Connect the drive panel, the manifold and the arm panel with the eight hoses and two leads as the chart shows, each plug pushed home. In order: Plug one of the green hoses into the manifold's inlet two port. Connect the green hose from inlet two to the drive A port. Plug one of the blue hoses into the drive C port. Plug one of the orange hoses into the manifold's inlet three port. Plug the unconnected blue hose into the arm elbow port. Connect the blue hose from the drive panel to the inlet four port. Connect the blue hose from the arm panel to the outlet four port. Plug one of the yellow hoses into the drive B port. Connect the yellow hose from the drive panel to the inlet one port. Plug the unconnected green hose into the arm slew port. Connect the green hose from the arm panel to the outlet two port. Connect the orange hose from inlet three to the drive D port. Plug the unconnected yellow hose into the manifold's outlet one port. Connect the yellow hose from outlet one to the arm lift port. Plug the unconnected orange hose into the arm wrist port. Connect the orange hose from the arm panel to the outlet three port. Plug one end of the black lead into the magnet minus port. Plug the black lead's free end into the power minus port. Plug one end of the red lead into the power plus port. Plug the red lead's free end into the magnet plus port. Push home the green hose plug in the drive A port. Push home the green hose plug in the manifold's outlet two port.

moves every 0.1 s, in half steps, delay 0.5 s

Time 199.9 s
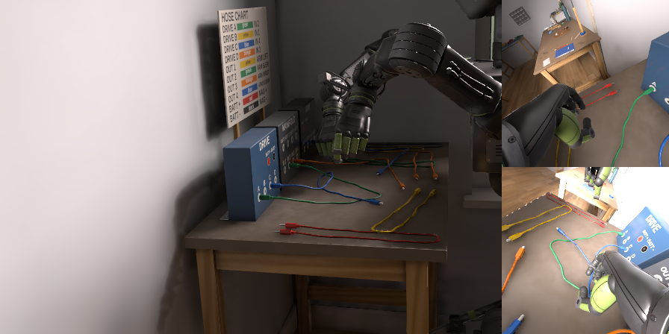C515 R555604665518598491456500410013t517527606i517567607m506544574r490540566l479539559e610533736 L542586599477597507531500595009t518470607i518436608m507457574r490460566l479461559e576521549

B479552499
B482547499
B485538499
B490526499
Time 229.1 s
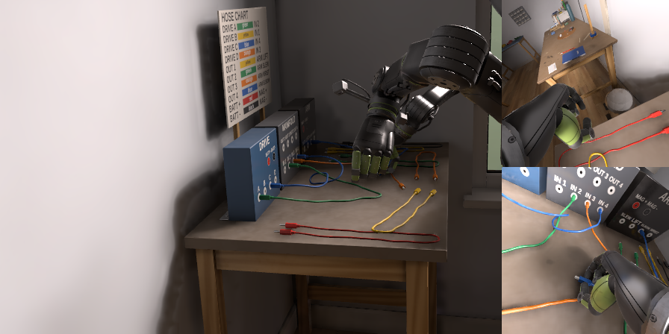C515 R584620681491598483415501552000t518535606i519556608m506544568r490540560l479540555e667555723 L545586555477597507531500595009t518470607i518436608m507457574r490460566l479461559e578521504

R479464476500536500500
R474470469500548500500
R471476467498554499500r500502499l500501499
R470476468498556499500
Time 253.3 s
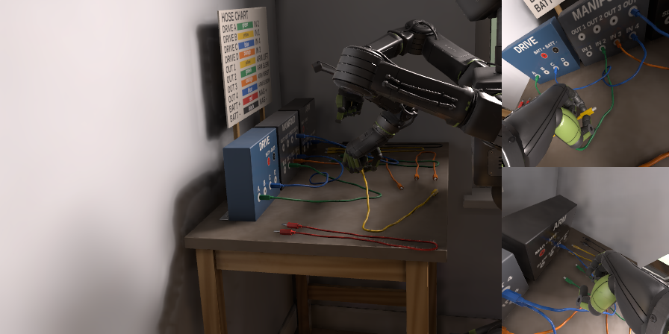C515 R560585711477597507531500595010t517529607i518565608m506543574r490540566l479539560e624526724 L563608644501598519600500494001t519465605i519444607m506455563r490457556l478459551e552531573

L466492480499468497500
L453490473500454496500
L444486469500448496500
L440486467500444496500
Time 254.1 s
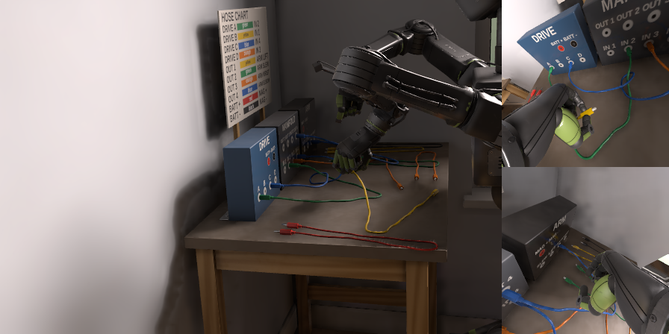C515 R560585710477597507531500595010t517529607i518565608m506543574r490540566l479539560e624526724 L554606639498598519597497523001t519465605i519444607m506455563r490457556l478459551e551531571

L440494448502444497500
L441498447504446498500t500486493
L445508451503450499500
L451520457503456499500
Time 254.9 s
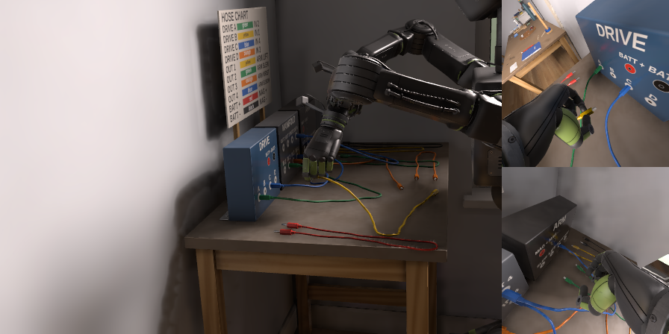C515 R560585710477597507531500595010t517529607i518565608m506543574r490540566l479539560e624526724 L527603621488598518548490587001t519465605i519444608m506455563r490457556l478459551e549534562

hold
hold
hold
L501498498
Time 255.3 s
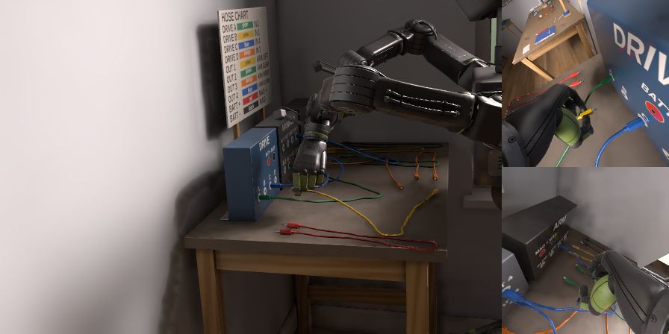C515 R560585710477597507531500595010t517529607i518565608m506543574r490540566l479539560e624526724 L519610614485597516526488596001t518465605i519444608m506455563r490457556l478459551e547539560

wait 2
L486498504500504500500
L472498509501506498500
L462498513499506497500t501485492i503515491
L460498513499508497500
L463498511
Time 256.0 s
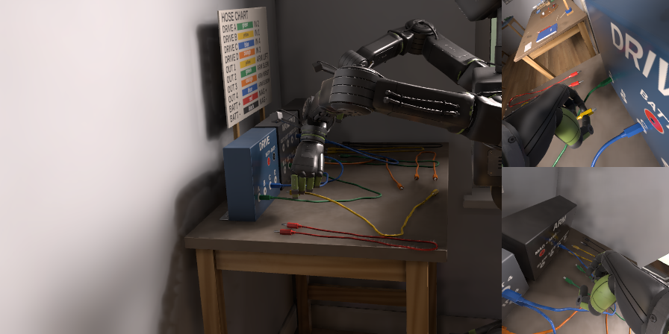C515 R560585710477597507531500595010t517529607i518565608m506543574r490540566l479539560e624526724 L518610614485598516524488596001t518465605i519444608m506455563r490457556l478459551e547540561

L472498509
L481498505
L486496504
L489496503
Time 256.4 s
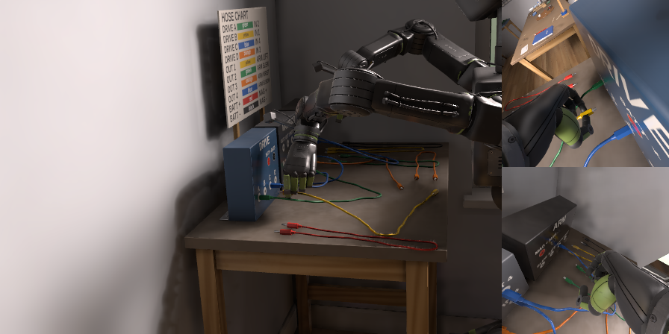C515 R560585710477597507531500595010t517529607i518565608m506543574r490540566l479539560e624526724 L512610616487598516527488596001t518465605i519444608m506455563r490457556l478459551e547541563

L490498501
L493498500
L495498501
hold
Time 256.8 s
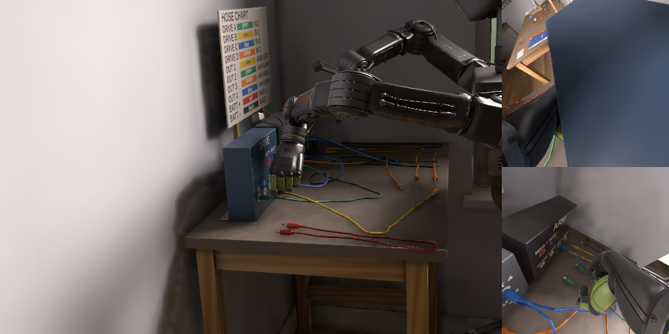C515 R560585710477597507531500595010t517529607i518565608m506543574r490540566l479539560e624526724 L506610618488598516529488595000t518465606i519444608m506455563r490457556l478459551e547543566

L496498502
hold
hold
L495498501
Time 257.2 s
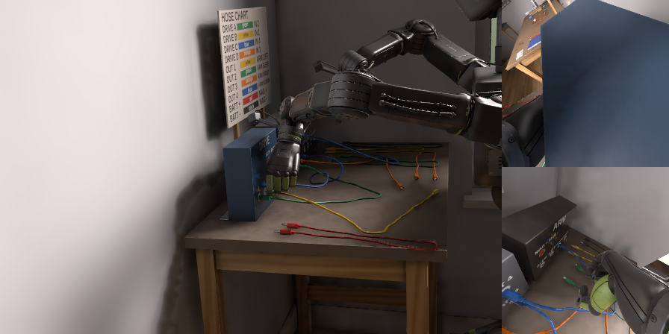C515 R560585710477597507531500595010t517529607i518565608m506543574r490540566l479539560e624526724 L504610618488598516529488595000t517464605i519443608m506455563r490457556l478459551e547543568

hold
L492498502
L491498504
L488496505
L488498505
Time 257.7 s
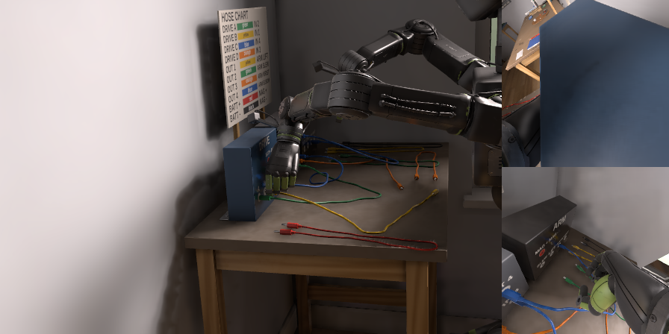C515 R560585710477597507531500595010t517529607i518565608m506543574r490540566l479539560e624526724 L503610619488598516529488595000t517464605i519443608m506455563r490457556l478459551e547543568

hold
L494498503t506486493i503516490
hold
hold
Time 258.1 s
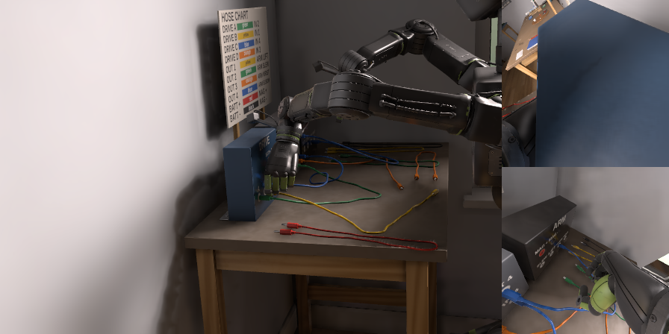C515 R560585710477597507531500595010t517529607i518565608m506543574r490540566l479539560e624526724 L503610619488598516529488595000t515464605i519443608m506455563r490457556l478459551e547544569

hold
hold
hold
L495500501
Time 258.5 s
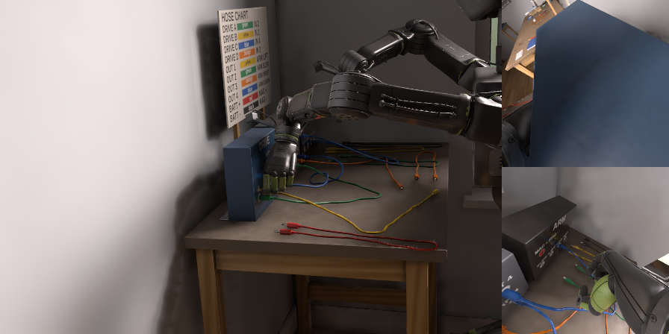C515 R560585710477597507531500595010t517529607i518565608m506543574r490540566l479539560e624526724 L502610619488598516529488595000t515464605i519443608m506455563r490457556l478459551e547544569

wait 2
L498498499
L504498498
L504500498
L504498498
hold
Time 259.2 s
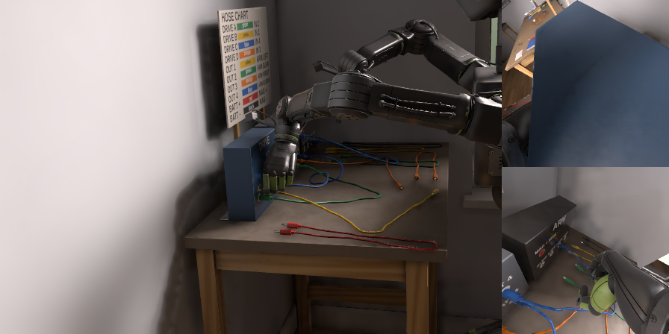C515 R560585710477597507531500595010t517529607i518565608m506543574r490540566l479539560e624526724 L502610619488598516529488595000t516464605i518443608m506455563r490457556l478459551e547544569

hold
L501500498502500501500t502489494i502512493
L501500498501500503500t501496498i501504498
L500498500t500501500i499499500
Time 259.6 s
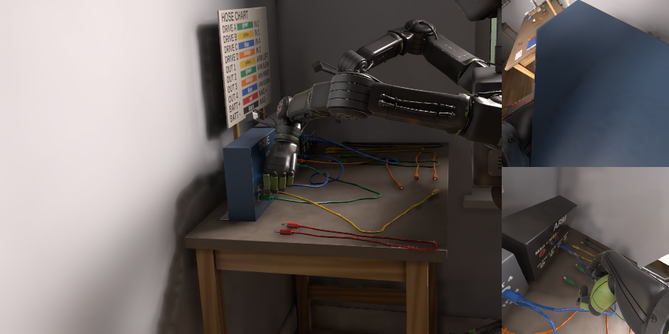C515 R560585710477597507531500595010t517529607i518565608m506543574r490540566l479539560e624526724 L502610619487598516529488595000t517465605i519444608m506455563r490457556l478459551e547543569

Lt499503500i496497499
L500498500t500505500i498496499
L501494498499500497500t500507502i498493499m500501505r500502504l500500503
L503486495t500504501i498493500m500502507r500501503l500501503
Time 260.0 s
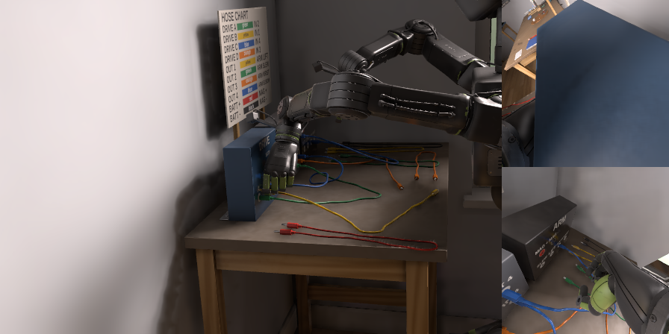C515 R560585710477597507531500595010t517529607i518565608m506543574r490540566l479539560e624526724 L502610619487598517529488595000t518465605i522444608m506455563r490457556l478459551e547543568

L509480493t500500501m500501508r500502507l501502506
L525474489498500503500i499499500m500500506r500501504l500501504
L542470483496502507500i500501500m500500505r500500504l500500503
L560472477495502509500i500502500r500500502l500500502
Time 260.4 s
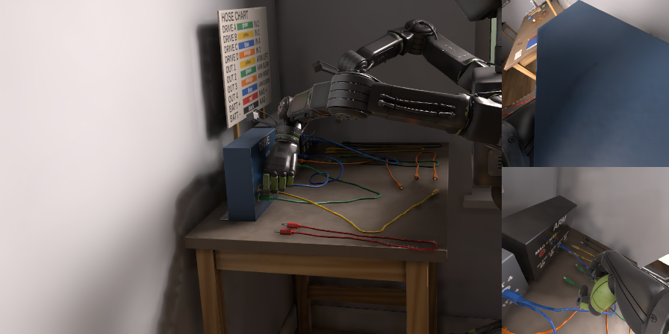C515 R560585710477597507531500595010t517529607i518565608m506543574r490540566l479539560e624526724 L502610619487598516529488595007t517469606i518440608m506455563r490457556l478459551e547543568

L567476477495502509500r500500502
L552482482496500507500
L531490491498500503500r500500502l501500501
L515496495r500501501
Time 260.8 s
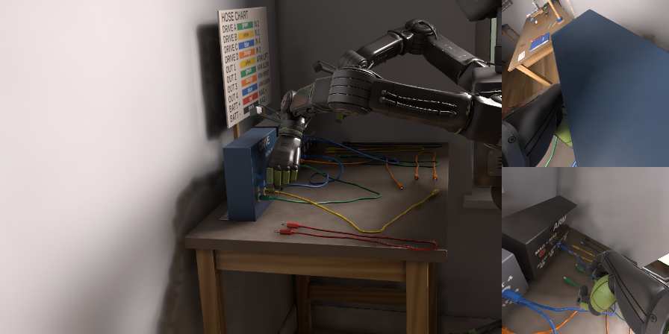C515 R560585710477597507531500595010t517529607i518565608m506543574r490540566l479539560e624526724 L505606618486598515530490595011t517470607i517434608m506456572r490459562l478460557e547541567

Lr500501501
L501498498l500500501
hold
hold
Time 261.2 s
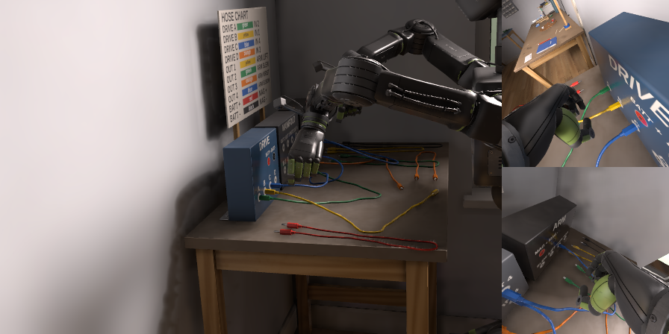C515 R560585710477597507531500595010t517529607i518565608m506543574r490540566l479539560e624526724 L517601614480597512531494595009t517470607i518436608m506457574r490459564l478460558e549535561

R507498483500508500500t500497500i499502500 L500492484
R515498467500518500500e479480476 L499484467497500501500
R523498442500530500500t500498500i500502500e468462456 L497474442
R532498422501542498500i500501500e459452436 L497466422498500503500
R537498410499550497500e454462433 L497460407496500502500e520474419
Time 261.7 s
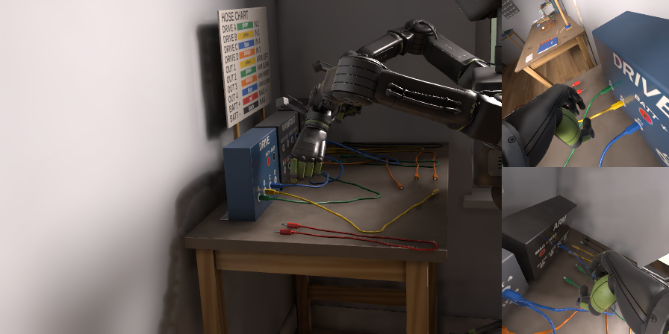C515 R560585710477597507531500595010t517529607i518565608m506543574r490540566l479539560e624526724 L518601614480597512531494595009t517470607i518436608m506457574r490460566l479460559e549535561

R539498407498552499500e452478439 L498456406496500502500
R540500405498554499500e456488444 L497458410496500502500
R542500406497554498500e460492446 L497462419
R539500407497554498500e465494449 L497470438497500501500
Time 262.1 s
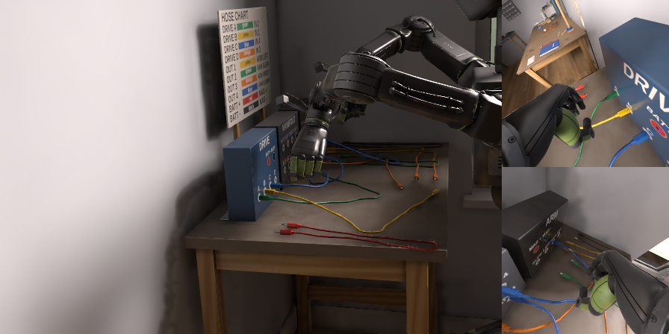C515 R563585704478597510543501590013t517527607i517566608m506543574r490540566l479539560e620522719 L517598607480597511531496595009t517470607i518436608m506457574r490460566l479460560e550533555

R539500407497554498500e471492450 L500480461
R541502408497552498500e474498457 L501490482497500501500
R541500408497552498500e477504468
R541502408496554500500
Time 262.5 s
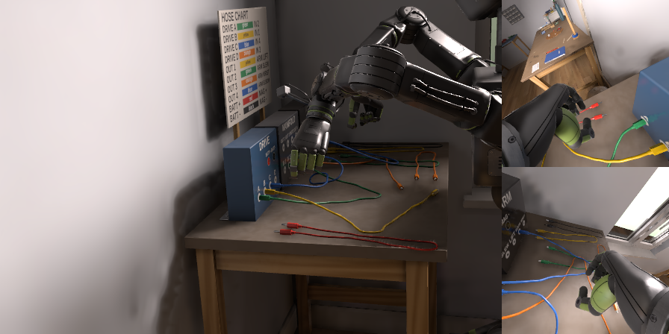C515 R571585684484597517573500568013t517527607i517567608m506543574r490540566l479539560e611516706 L517590587478597509532498595009t517470607i518436608m506457574r490460566l479460560e555528536

R541502408496554500500
R541500408497554501500
R539500410497554501500
R539500410496554500500
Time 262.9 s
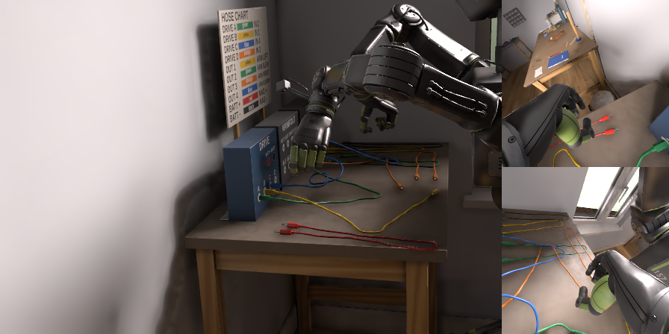C515 R580585664492597521594500534013t517527607i517567608m506543574r490540566l479539560e605514695 L516586577477597508532500595009t517470607i518436608m506457574r490460566l479460560e559528527

R537504413496552500500e503486476
R533516424496544500500
R527530439496536502500
R521546457496526502500
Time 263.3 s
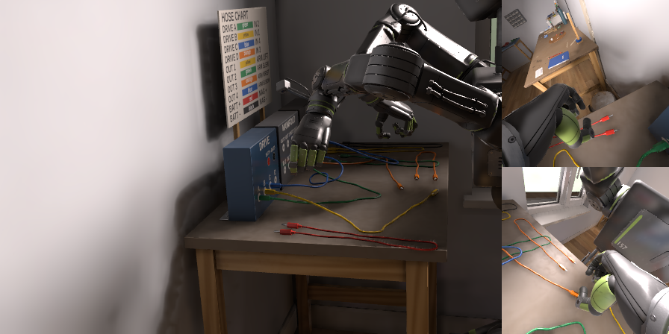C515 R589586644501598522600500495013t517527607i517567608m506543574r490540566l479539560e601513688 L516586577477597508532500595009t517470607i518436608m506457574r490460566l479460560e559528528

R515556471497518501500 L502498501
R513562478497514501500
R511558481497512501500e475532492
R508544486497508501500e477532500
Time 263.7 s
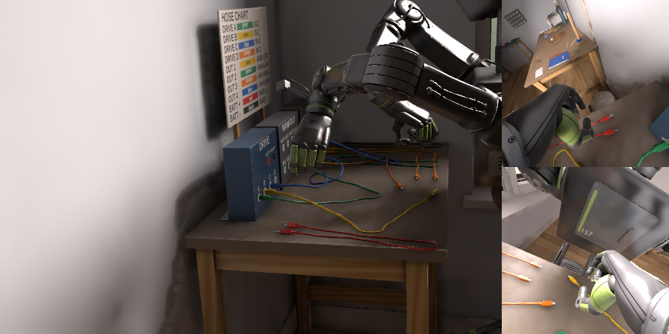C515 R597588626509598519591500459013t517527607i517567608m506543574r490540566l479539560e601511682 L516585577477597508532500595009t517470607i518436608m506457574r490460566l479460560e559528528

R506526490499506502500e484526504
R505512496e491514504
Re496504502
hold
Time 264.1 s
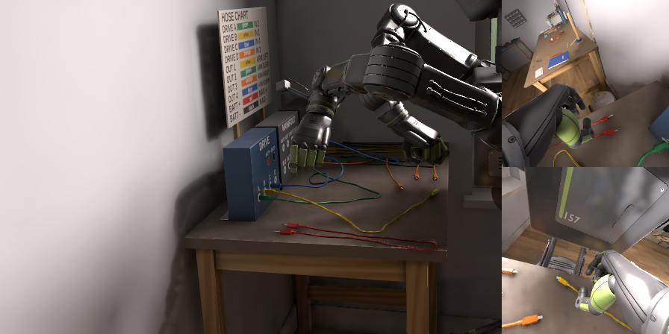C515 R600600618511598517584500445013t517527607i517567608m506543574r490540566l479539560e597514678 L516586577477597508532500595009t517470607i518436608m506457574r490460566l479460560e559528528

hold
hold
hold
hold
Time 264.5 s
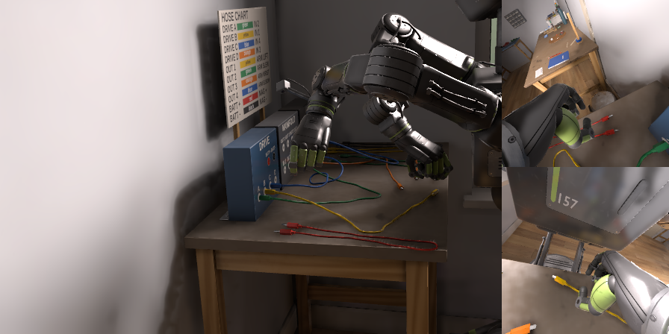C515 R601607616511598516581500441013t517527607i517567608m506543574r490540566l479539560e593520678 L516586577477597508532500595009t517470607i518436608m506457574r490460566l479460560e559528528

hold
R503498502 L502496504
L504496505
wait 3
R509508512498502499500
R518520525498506499500e500514528
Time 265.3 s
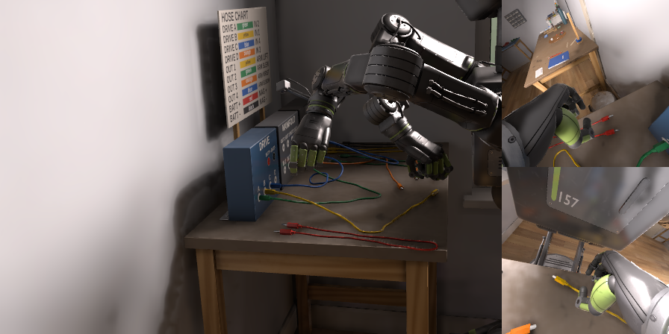C515 R601607616511598516581500441013t517527607i517567608m506543574r490540566l479539560e593520678 L516586577477597508532500595009t517470607i518436608m506457574r490460566l479460560e559528528

R525534536500508500500e498530547
R527542541500508500500e494544557
R521540531500506500500e491546546
R513534517e489542526
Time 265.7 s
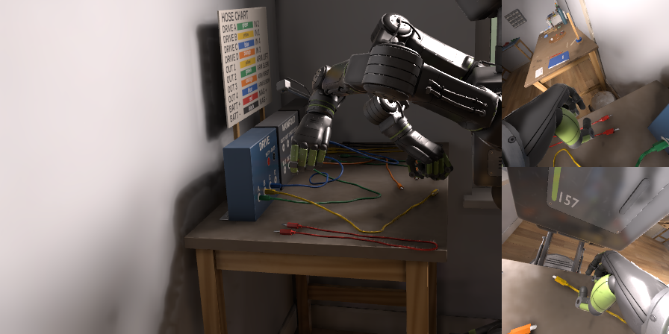C515 R601607616511598515581500441013t517527607i517567608m506543574r490540566l479539560e593520678 L516585578477597508532500595009t517470607i518436608m506457574r490460566l479460560e559528528

R506526506e489534514
R504516500e492524509
R503506499
hold
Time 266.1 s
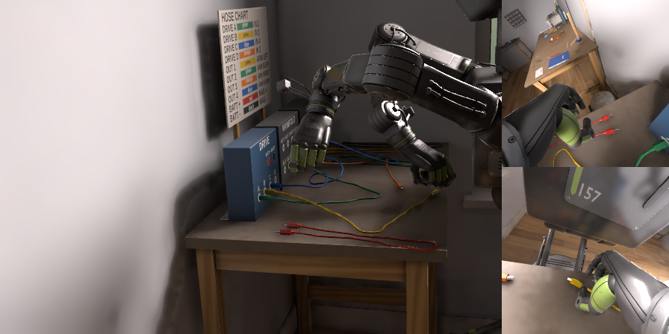C515 R606615624513598514577499437013t517527607i517567608m506543574r490540566l479539560e593526688 L516585578477597508532500595009t517470607i518436608m506457574r490460566l479460560e559528528

hold
Rt500505500i500495500
hold
Ri501495500
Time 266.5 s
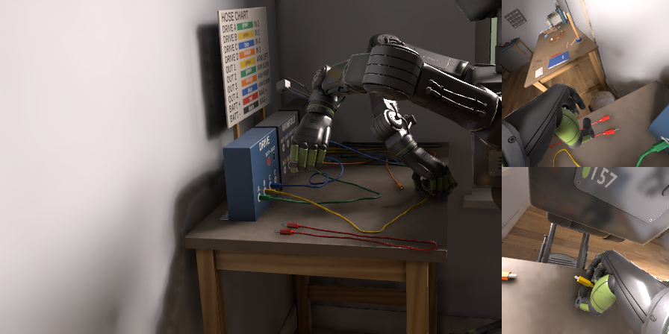C515 R607620625513598514577499436013t517527607i517567608m506543574r490540566l479539560e591533692 L516585578477597508532500595009t517470607i518436608m506457574r490460566l479460560e559528528

R502500501i501495500
Rt500501500i500495500
Rt500498500i500495500
R502498501t500496500i500495500
Ri500495500
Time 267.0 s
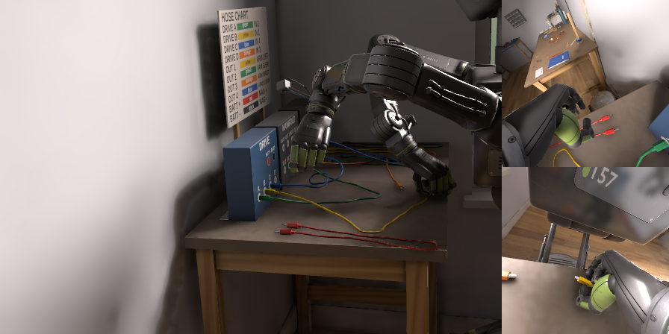C515 R607620625513598514577499436007t517531607i518563608m506543574r490540566l479539560e590533692 L516585578477597508532500595009t517470607i518436608m506457574r490460566l479460560e559528528

Ri501495500
Rt501504499i501498499
Rt501510496i501493495m500500498r500500498l500501498
Rt501515493i502489491m500500497r500500497l501500497
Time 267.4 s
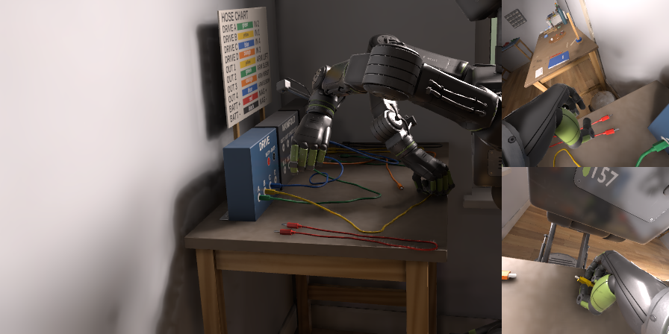C515 R607621625513598514577499436004t517531607i518558608m506543574r490540566l479539560e590534692 L516585578477597508532500595009t517470607i518436608m506457574r490460566l479460560e559528528

Rt501514493i503487491m500500497l501500497
Rt501511494i503487491m500500498r500500498l501500498
R502498501499500502500t500505498i501494497m500500499r500501500l500501500
R502498501498500503500t500499500i499500500m500500502r500500501l500500501
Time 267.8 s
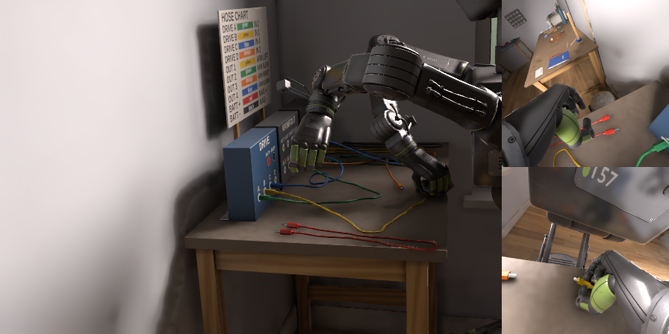C515 R607621625513598514577499436004t518530607i519554608m506543574r490540566l479539560e590534692 L516585578477597508532500595009t517470607i518436608m506457574r490460566l479460560e559528528

Rt500496501i500502500m500500502
R503500502501500498500t500494501i500504500r500500501l500500501
Ri500503499
R502500501t499498499i499503500
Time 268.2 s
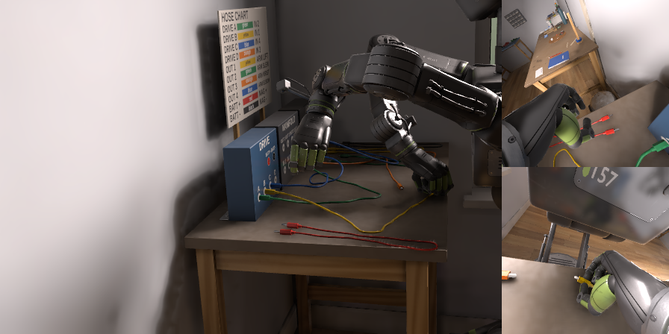C515 R607621625513598514577499436001t518534606i519555608m507544571r490540563l479539556e590534692 L516585578477597508532500595009t517470607i518436608m506457574r490460566l479460560e559528528

Rt500503499i499504500m500500501r500500501l500500501
Ri499504500
hold
Rt500501500r500500501l500500501
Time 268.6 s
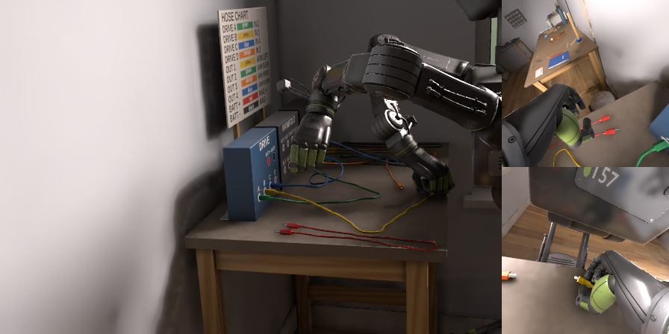C515 R607621625512598514577500436007t518529607i519558608m507544573r490540564l479539558e591533692 L516585578477597508532500595009t517470607i518436608m506457574r490460566l479460560e559528528

hold
Rt500504500i501496500m500500501
Rt500505500i501495500
Ri501495500
